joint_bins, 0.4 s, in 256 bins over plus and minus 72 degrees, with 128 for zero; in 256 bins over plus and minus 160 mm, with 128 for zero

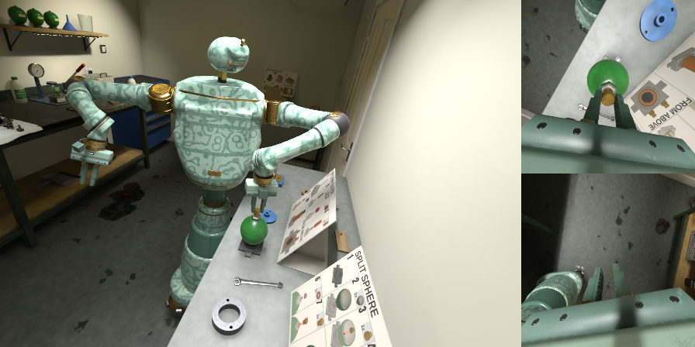R joints 65 94 -74 135 -144 90 11, 335 -423 222, 29 -18 -94, 12 -97 22, 19. L joints 106 41 -121 119 -113 78 -119, 376 181 185, 0 0 -100, -13 99 0, 23. Torso joints 466. Base. Camera 1117 62 733, -88 13 -47, 7 99 14

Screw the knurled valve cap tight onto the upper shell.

128 128 128 128 128 128 128 44 133 126 122 128 133 122 63 0 128 128 128 128
